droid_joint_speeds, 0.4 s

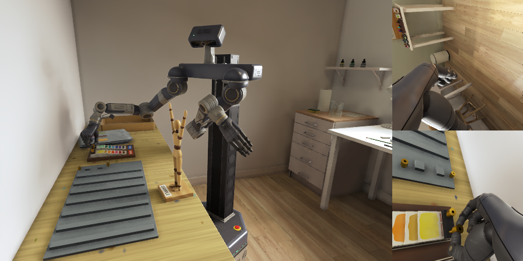R joints 68 57 -64 66 74 -69 -44, 540 -429 63, 0 0 -100, 88 48 0, 3, tips 18 33 106, 18 59 108, 6 44 64, -11 42 57, -22 42 52. L joints -69 45 81 135 -95 -93 -35, 199 342 186, -70 29 -65, -58 -76 29, 96, tips 15 12 123, 21 -106 124, 4 -106 125, -13 -107 122, -28 -104 102. Torso joints 516. Base. Camera 1057 882 533, -70 -66 -27, -69 72 1

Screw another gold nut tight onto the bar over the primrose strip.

[-0.02, -0.01, 0.00, -0.04, -0.01, 0.03, -0.02, 1.00, 0.000, 0.005, -0.002, -0.001, -0.005, -0.002, 0.000, 0.002, -0.003, 0.000, 0.000, 0.000, -0.001, 0.000, -0.002, 0.00, 0.00, 0.00, 0.00, 0.00, 0.00, 0.00, 0.00, 0.000, 0.000, 0.000, 0.000, 0.000, 0.000, 0.000, 0.000, 0.000, 0.000, 0.000, 0.000, 0.000, 0.000, 0.000, 0.000, 0.000, 0.000, 0.000]
